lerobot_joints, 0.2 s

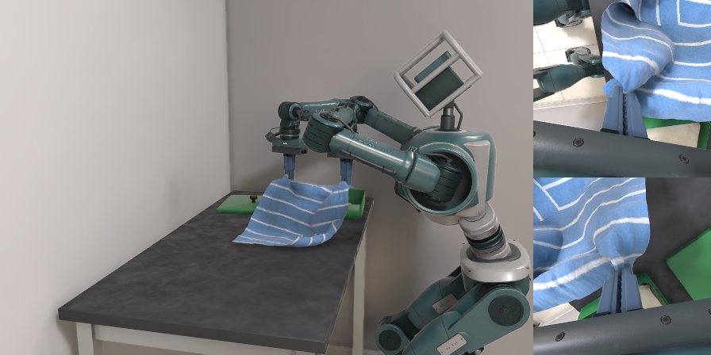R joints 117 22 -105 79 -66 90 -16, 511 -96 952, 1 1 -100, 94 -35 1, 2. L joints 112 11 -84 107 113 -93 -13, 315 -33 953, 0 -1 -100, 94 -34 0, 2. Torso joints 247. Base. Camera 95 1590 1300, 28 -94 -20, -96 -28 -1
{"right_j1.pos": 116.5, "right_j2.pos": 22.0, "right_j3.pos": -105.2, "right_j4.pos": 78.8, "right_j5.pos": -65.5, "right_j6.pos": 89.9, "right_j7.pos": -16.1, "right_grip.pos": 2, "left_j1.pos": 111.5, "left_j2.pos": 10.7, "left_j3.pos": -84.1, "left_j4.pos": 106.5, "left_j5.pos": 113.0, "left_j6.pos": -92.8, "left_j7.pos": -12.7, "left_grip.pos": 2, "t1.pos": 247.0, "forward.pos": 0.0, "left.pos": 0.0, "turn_left.pos": 0.0}

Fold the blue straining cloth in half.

{"right_j1.pos": 120.7, "right_j2.pos": 24.0, "right_j3.pos": -104.4, "right_j4.pos": 83.3, "right_j5.pos": -62.1, "right_j6.pos": 92.0, "right_j7.pos": -3.9, "right_grip.pos": 4, "left_j1.pos": 112.3, "left_j2.pos": 14.9, "left_j3.pos": -80.1, "left_j4.pos": 107.6, "left_j5.pos": 115.8, "left_j6.pos": -97.7, "left_j7.pos": -23.3, "left_grip.pos": 0, "t1.pos": 247.0, "forward.pos": 0.1, "left.pos": 0.0, "turn_left.pos": 0.0}
